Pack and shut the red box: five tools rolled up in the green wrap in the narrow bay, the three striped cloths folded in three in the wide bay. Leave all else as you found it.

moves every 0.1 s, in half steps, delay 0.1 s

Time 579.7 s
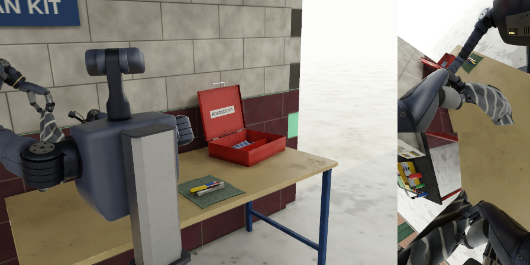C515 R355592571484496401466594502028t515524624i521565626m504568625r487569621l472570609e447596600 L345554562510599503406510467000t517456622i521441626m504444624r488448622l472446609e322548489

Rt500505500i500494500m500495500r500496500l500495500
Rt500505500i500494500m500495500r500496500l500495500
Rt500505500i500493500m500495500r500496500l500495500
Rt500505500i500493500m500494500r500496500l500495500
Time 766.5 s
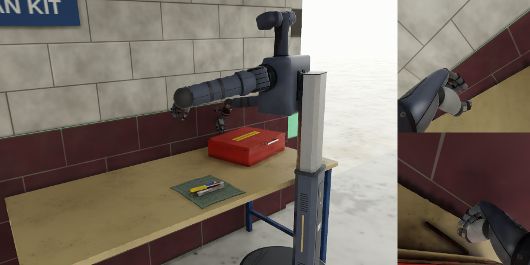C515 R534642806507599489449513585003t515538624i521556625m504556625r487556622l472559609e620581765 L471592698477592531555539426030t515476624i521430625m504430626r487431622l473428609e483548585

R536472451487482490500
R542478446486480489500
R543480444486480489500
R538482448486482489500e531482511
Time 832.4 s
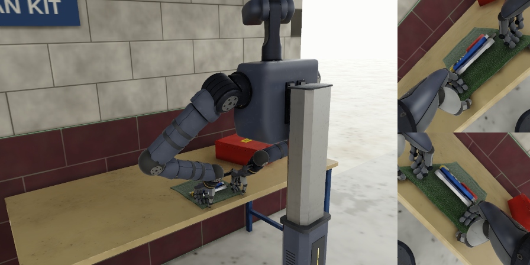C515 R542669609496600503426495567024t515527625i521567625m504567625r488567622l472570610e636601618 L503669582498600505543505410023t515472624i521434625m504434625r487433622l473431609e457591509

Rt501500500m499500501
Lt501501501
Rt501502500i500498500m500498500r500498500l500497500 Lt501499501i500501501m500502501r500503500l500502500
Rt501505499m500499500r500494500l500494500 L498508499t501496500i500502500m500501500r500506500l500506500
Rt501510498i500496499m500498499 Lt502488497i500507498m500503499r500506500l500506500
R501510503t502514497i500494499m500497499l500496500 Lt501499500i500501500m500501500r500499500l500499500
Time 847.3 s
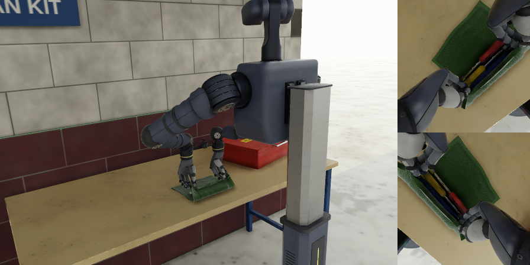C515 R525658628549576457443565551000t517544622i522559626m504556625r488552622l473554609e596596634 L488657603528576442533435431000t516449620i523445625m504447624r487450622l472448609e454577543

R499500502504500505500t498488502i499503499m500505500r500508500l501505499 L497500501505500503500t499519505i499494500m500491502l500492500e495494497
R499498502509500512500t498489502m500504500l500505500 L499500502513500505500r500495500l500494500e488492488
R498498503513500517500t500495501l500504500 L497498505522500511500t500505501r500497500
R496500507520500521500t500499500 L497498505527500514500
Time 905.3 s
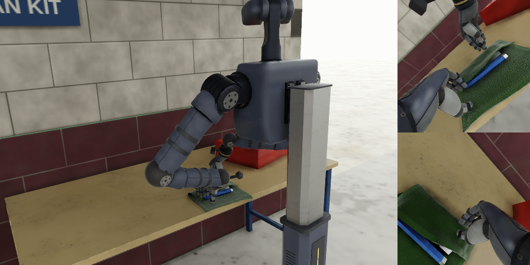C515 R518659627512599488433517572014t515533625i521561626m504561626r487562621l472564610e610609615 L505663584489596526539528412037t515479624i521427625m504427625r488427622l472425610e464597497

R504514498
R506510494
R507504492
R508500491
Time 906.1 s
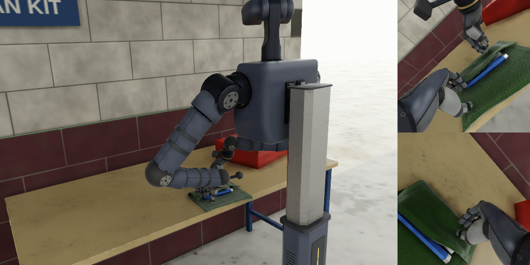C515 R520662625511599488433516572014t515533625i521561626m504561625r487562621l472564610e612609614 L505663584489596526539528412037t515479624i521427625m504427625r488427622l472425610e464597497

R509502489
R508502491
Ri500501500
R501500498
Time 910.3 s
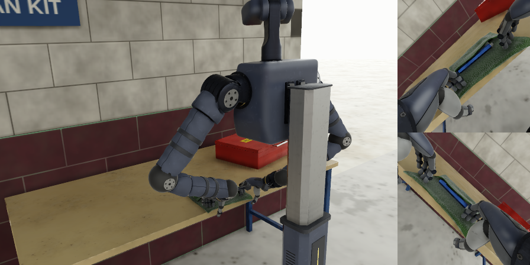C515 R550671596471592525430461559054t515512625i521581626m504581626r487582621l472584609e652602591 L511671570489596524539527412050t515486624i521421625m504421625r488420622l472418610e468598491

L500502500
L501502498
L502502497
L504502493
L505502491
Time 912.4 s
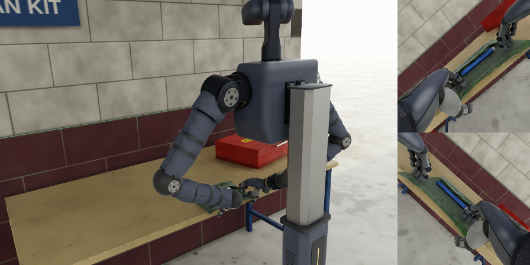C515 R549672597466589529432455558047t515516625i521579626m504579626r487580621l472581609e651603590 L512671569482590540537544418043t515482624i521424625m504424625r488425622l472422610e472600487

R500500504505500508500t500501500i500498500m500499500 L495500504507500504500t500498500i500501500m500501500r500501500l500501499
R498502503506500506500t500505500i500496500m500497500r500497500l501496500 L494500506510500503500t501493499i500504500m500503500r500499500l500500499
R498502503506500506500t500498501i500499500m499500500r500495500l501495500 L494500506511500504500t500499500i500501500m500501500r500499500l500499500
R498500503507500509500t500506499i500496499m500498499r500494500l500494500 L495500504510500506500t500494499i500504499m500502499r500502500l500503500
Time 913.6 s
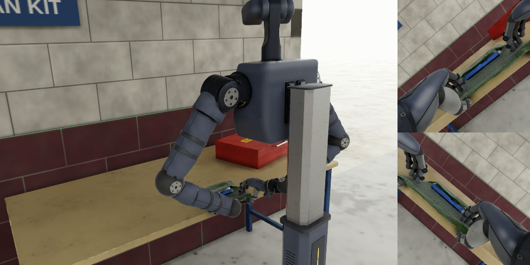C515 R548671600458583536436445554026t516528623i520568625m504571625r487568621l472570609e650604591 L509670572477583551534556424024t515471624i521433625m504431625r488434622l472432609e473602489

R496490502485500482500t501518494i500491498m500495498r500498500l500498500 L498492503480500490500t500498500i500501500m500502500r500503500l500502500
R495490504485500482500t500508498i500496500m500497500r500498500l500497500 L497492505478500489500t499505501i500500501m500503500r500499500l500499500
R493490508485502482500t499501501i500501501r500497500l500497500 L497494505477500491500t500499500i500501500m500501500r500501500l500501500
R493490508485500482500t498495502i500503501m500501501r500497500l500497500 L497494505477500491500t500500501i500501500m500502500
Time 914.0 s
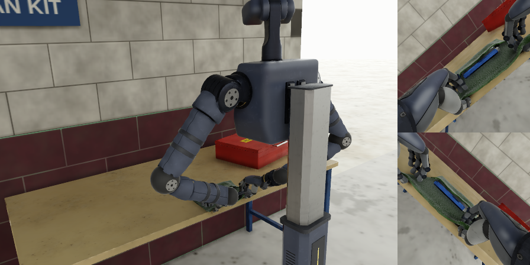C515 R548669600470592526430461559006t517542620i521560623m504566624r487565621l472567609e652602591 L509669572483591537538541417021t515470624i521434625m504434625r488435622l472433609e469599489

R497494505488500486500t499496502i500501501m500499501r500497500l500497500 L497494505484500493500t500497500i500501500m500501500r500503500l500503500
R500496504492500490500t500499500i500499500r500497500 L497494505490500494500t501490497i500506499m500503499r500503500l500503500e485494510
R498496503493500491500t500503500i500498500m500498500 L496496502491500495500t500498500i500504500m500504500r500502500
R498496503495500492500l500498500 L495496504492500498500t499503501i500501500m500501500l500502500
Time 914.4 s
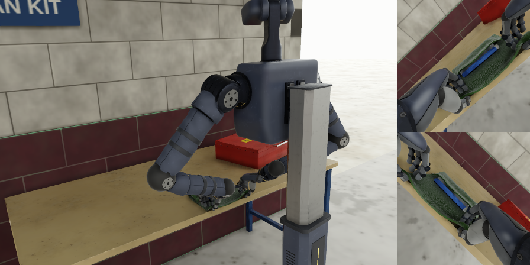C515 R548668600479596518427473562010t516538622i521561624m504565625r487561621l472563609e651603594 L508668573488596526539529413012t516464622i521438625m504436624r488439622l472436609e467597490

R498498503496500495500i500499500m500499500r500499500 Lt500495499i500502499m500501500r500502500l500502500
Ri500499500m500498500r500498500l500498500 L499500502498500499500t500501501i500501501m500502501r500499500l500499500
Rt500499500 L500500500t500496499i500502500m500501500r500502500l500502500
Rt500501500i500499500l500499500 Lt499502501i500500501m500502500l500501500
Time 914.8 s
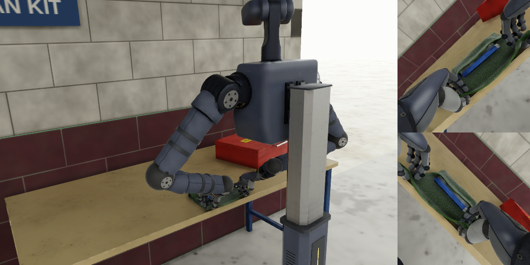C515 R547668601482597515426477563006t516540622i521559624m504563625r487559621l472561609e650603595 L508668573489597523540525412010t515464623i521439625m504438625r488439622l472437609e465597491

Rt500505498i500497499m500498499r500499500l500499500 Lt500499500i500501500r500505500l500504500
Lt501492498i500505499m500503499
Rt500504499r500499500 Lt500499500i500501500m500501500l500503500
Lt500494499i500504499m500502500r500502500l500502500
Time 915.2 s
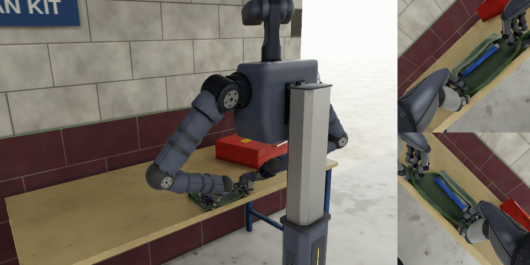C515 R547668601482597515426476563003t516542622i521558624m504561624r487558621l472560609e650603595 L508668573489597523540525412003t516460623i521443625m504441624r488444622l472441609e465597491

Lt499503501i500499500m500499500
Rl500499500 Lt500498500i500502500m500501500l500502500
Rt500502499 Lt500496498i500504499m500502499r500501500
Rt500503499i500496499m500499500 Lt501494498
Rt500505498i500495499 Lt501489496i500507498m500503499r500501500l500501500
Rm500499500 Lt501486495i500508497m500503499
Rt500506498m500499500r500499500 Lt503478490i499513495m500505499
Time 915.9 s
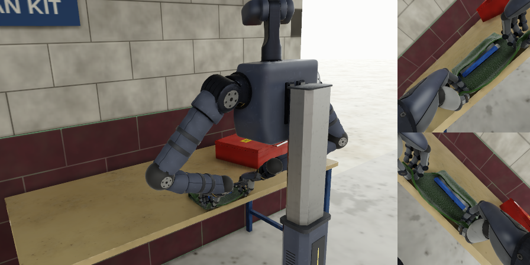C515 R547668601482597515426476563002t516543622i521558624m504561624r487558621l472559609e650603595 L508668573489597523540525412000t516458623i521444625m504444624r488446622l472445609e465597491

Lt503476488i499515494m500505498r500501500l500501500
Ri500495499m500499500l501499500 Lt503476488m500505498
Rm500498500r500499500 Li499516494r500501500
Rt501506498i500494498 Lt503476488m501505498r500501500l500501500
Rt501507498l500499500 Li498517493r500501500
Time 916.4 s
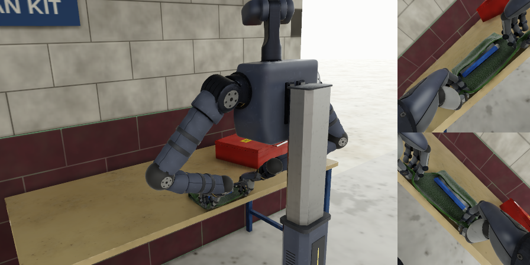C515 R547668601482597515426476563001t516543622i521558625m504560624r487557621l473558609e650603595 L508668573489597523540525412000t515456622i521443625m504446624r488447622l472446609e465597491

Rr500499500 Lm501506498r500501500l500501500
Lt504475488r500501500
Ri499493498m500498499l500499500
Lr500501500
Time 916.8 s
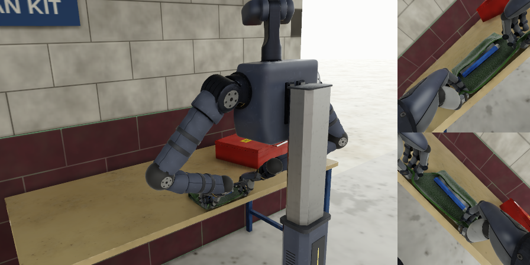C515 R547668601482597515426476563000t516544622i521559625m504559624r487555621l473557609e650603595 L508668573489597523540525412000t514456622i519443625m504446624r488448622l472447609e465597491

Ll500501500
Rr500499500 Li500518492
hold
Rt501507497
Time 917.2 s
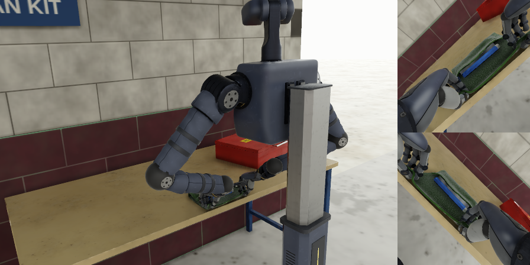C515 R547668601482597515426476563000t516543622i521558625m504559624r487555621l473557609e650603595 L508668573489597523540525412000t514456623i519443625m504446624r488449622l472447609e465597491

hold
Li503518493
hold
hold
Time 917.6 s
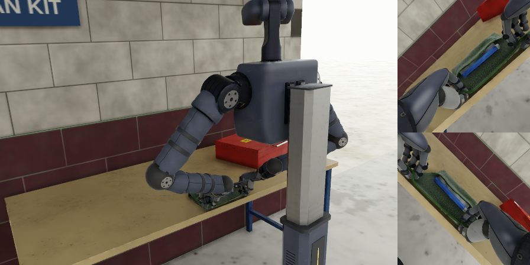C515 R547668601482597515426476563000t516543622i521558625m504559624r487554621l473557609e650603595 L508668573489597523540525412000t514456623i519443625m504445624r488449622l472448609e465597491

Lm500507497
Lt502475487r500501500
hold
hold
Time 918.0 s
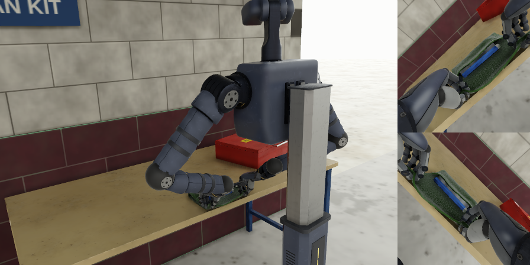C515 R547668601482597515426476563000t516543622i521558625m504559624r487554621l473557609e650603595 L508668573489597523540525412000t517456623i524444626m504446624r488450622l472448609e465597491

R497488505499500497500 L495486504497500498500
R494476510496500495500 L490474508492500498500
R492472514496500495500 L488470512490500497500
R491472515496500495500 L488472512491500495500
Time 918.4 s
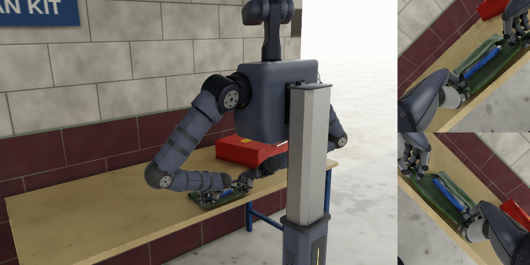C515 R547666602484598514426479563000t516543622i521558625m504559624r487554621l473557609e650603597 L507665574490597521540523411000t517456623i524444626m504446624r488450622l472448609e464596492

R490474517493500491500 L486472515491500495500
R486478520492500490500 L484476519489500496500
R483480520492500490500e476502532 L484478523487500495500e479486527
R484480519492500490500 L484478523487500495500e478484529
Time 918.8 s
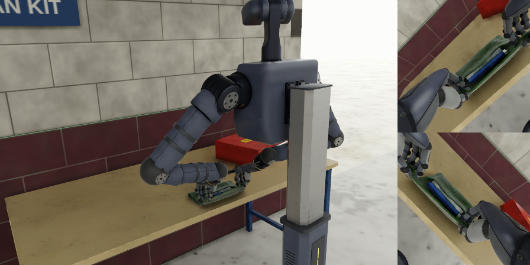C515 R545660605489599509425486564000t516543622i521558625m504559624r487554621l473557609e647603601 L504659577494599513541515410000t517456623i524444626m504447624r488450622l472448609e460593494

R486480520493500489500 L484478523489500496500
R486482520492500490500 L485480521489500496500
R485482517492500490500 L487482518489500496500
R486486515493500491500 L488484516491500495500
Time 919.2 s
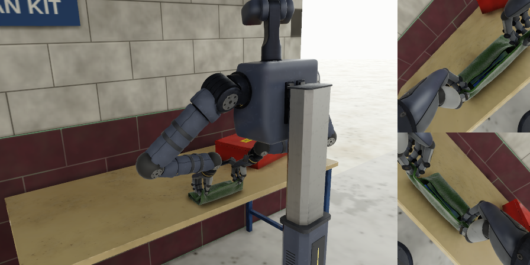C515 R542656609496600503424495565000t516543622i521558625m504559624r487554621l473557609e642604607 L501655581498600504541505409000t517456623i524444626m504447624r488450622l472448609e456590500

R488488516493500491500 L486486515491500495500
R488488516493500491500 L486488515490500497500
R488486516494500494500 L488488516490500497500
R489486514494500494500 L488486516490500497500
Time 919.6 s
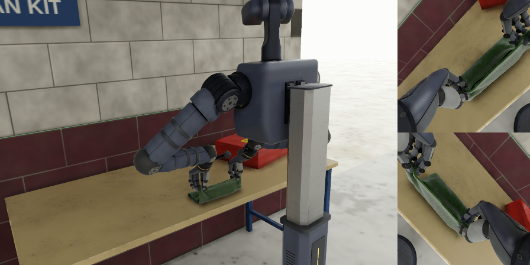C515 R539653612503600498424504565000t516543622i521558625m504559624r487554621l473557609e637604611 L498652585501600497541497409000t517456623i524444626m504447624r488450622l472448609e454588504

R489486514493500491500 L488486516490500497500
R489488514493500491500 L488486516493500496500
R492492509 L492492509495500497500
hold
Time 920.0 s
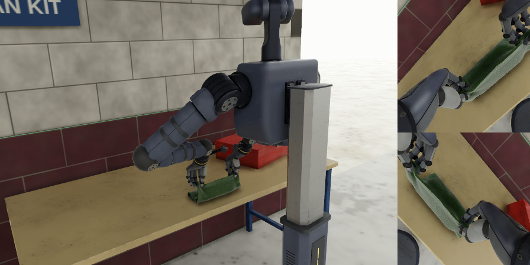C515 R537650615508599493424511564000t516543622i521558625m504559624r487554621l473557609e632605615 L496649588504599491541490409000t517456623i524444626m504447624r488450622l472448609e452586508

hold
hold
hold
hold
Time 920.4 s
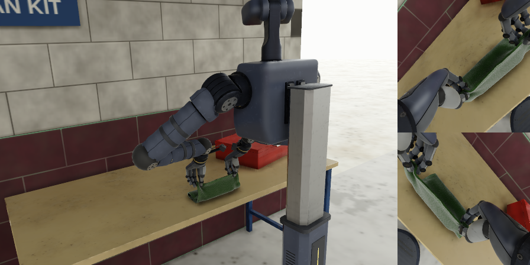C515 R536650616509599493424512564000t516543622i521558625m504559624r487554621l473557609e631605615 L496649588504599489541488409000t517456623i524444626m504447624r488450622l472448609e452586509

hold
hold
hold
R494506510493500491500 L491506511490500497500
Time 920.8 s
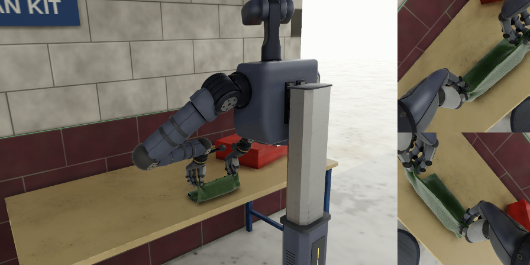C515 R536650616509599493424511564000t516543622i521558625m504559624r487554621l473557609e631605615 L496649588504599489541488409000t517456623i524444626m504447624r488450622l472448609e452586509

R483510520487500483500 L484512523480500490500
R477512526483500478500t501509497i500493498m500498500 L480512530477500488500e492488549
R479514527482500480500t501512495i500491497m500497499 L478514529474500489500
R481516524483500481500t502516493i499490496m500497499 L481516524476500490500
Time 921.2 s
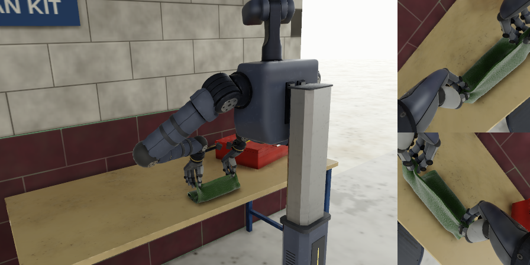C515 R534652619519597485426524563000t516543622i521558625m504558624r487554621l473557609e624606618 L493651592510597478540476411000t517456623i524444626m504447624r488450622l472448609e451585515

R485516521483500481500t501513495i499491497l500499500 L485518521477500488500
R483518520484500479500t501510497i499493498m500499500 L485522521477500488500
R483520520484500479500t501513495i500491497m500498499 L484522523478500489500
R484518519486500485500t501510496i500492497r500499500 L484520519482500492500
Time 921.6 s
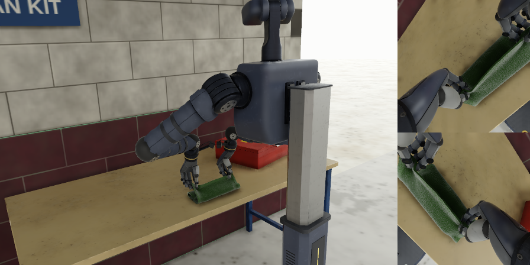C515 R531655623533590472431543558000t516543623i521558625m504558624r487554621l472556609e612606622 L490655596518590460537457418000t517456623i524444626m504447624r488450622l472448609e452584525

R488516516490500489500t501513494i499490496m500497499 L486518515485500494500
R492516514492500490500t501512495i499491497 L491518511489500496500
R493514512493500491500t500509497i499492498m500498500 L494516510490500497500
R495508509496500495500t501510496 L493510508494500499500
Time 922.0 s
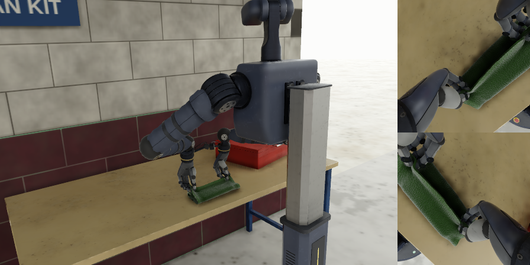C515 R528659626542583464436555554000t516543623i521558625m504557624r487553621l472556609e604605623 L488659599523583450534445424000t517456623i524444626m504447624r488450622l472448609e455585532

Rt501509496l500499500
Rt501510496r500499500
Ri500492497 L501498498500500500500
hold
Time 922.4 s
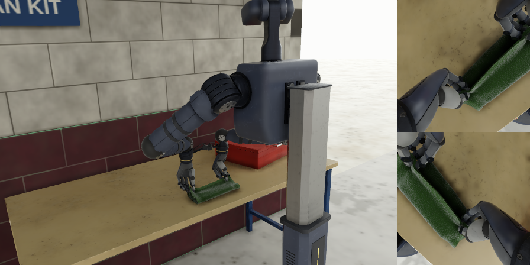C515 R528660628544582462437558552000t516542623i521557625m504557624r487553621l472555609e602605624 L487660601523582447534442425000t517456623i524444626m504447624r488450622l472448609e456585534

hold
hold
hold
R508490491508500507500 L506488490509500505500
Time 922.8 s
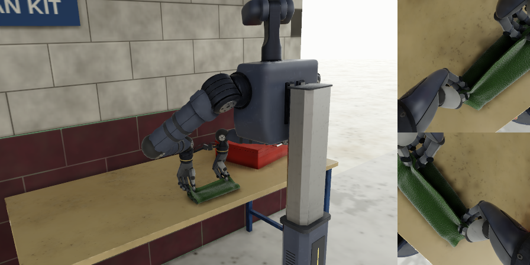C515 R528660627544582463437558553000t516542623i521557625m504557624r487552621l472555609e602605624 L487660600524582447534442426000t517456623i524444626m504447624r488450622l472448609e456585534

R516478481516500516500 L514476480520500510500
R519472476518500520500e557500494 L517472475523500512500
R519474476517500522500e557498494 L518472474525500513500
R523480474519500523500t501513495i499490497m500497499 L519478472528500512500
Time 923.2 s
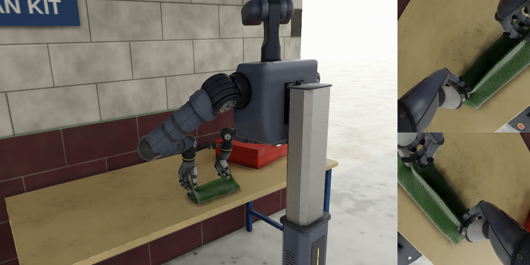C515 R530657625536589471433546558000t516543623i521557625m504557625r487552621l472555609e610605622 L489656598519589457537453419000t517456623i524444626m504447624r488450622l472448609e453584527

R525484470521500527500t501516493i499489496 L522482467531500514500
R526484469523500528500t501513495i499490497 L526484464533500515500
R528486465523500528500t501511496i499491497 L527488462533500515500e500506444
R529498464521500524500t501514494i499489496 L527500462530500513500l500501500
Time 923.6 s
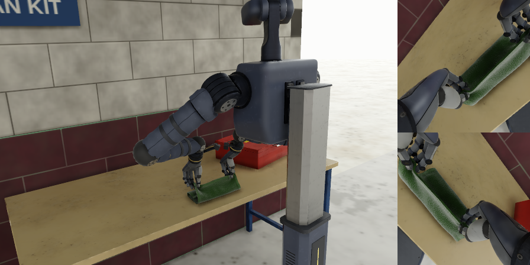C515 R534653619517597486426523563000t516543623i522557626m504557625r487552621l472555609e625605618 L493652592509597479540477411000t517456623i524444626m504447624r488450622l472448609e452585515

R529512464517500522500t501512496i499490497l500499500 L528512461525502513500
R529518464517500519500t501515494i499489496 L529518459523500512500
R530520465517500519500t500510496i499491497r500499500 L528520461522500511500
R528522465513500517500i499490496 L526526464520500510500
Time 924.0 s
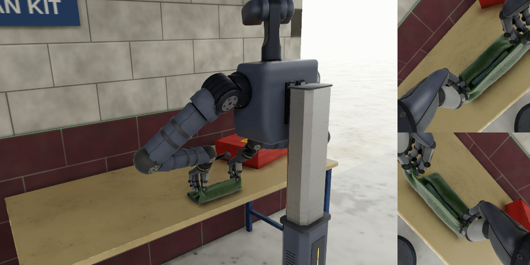C515 R540654612501600500424500565000t516544623i521558626m504557625r487552621l472554609e638604610 L499653584500600500541500409000t517455623i524444626m504447624r488450622l472449609e454588503

R525526470511500513500t501512495i499489496 L523530469516500507500
R523530474512500512500t500510496i499490497e529494471 L522532471515500506500
R520530475510500511500 L518532474515500506500
R516526481508500510500 L514528480511502504500
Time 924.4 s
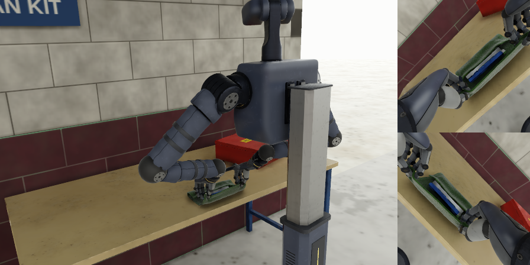C515 R545660605489599510425486564000t516544623i521558626m504557625r487552621l472554609e647603602 L504659577494599513541514410000t517455623i524444626m504447624r488450622l472449609e460593495

R510522487505500508500 L508524486507500504500
R508520491504500505500 L506522490505500503500
R508518491504500505500 L508520491505500503500e508506498
R508512491t500505498i500493497m501499499r500502500l500502500 L505512496
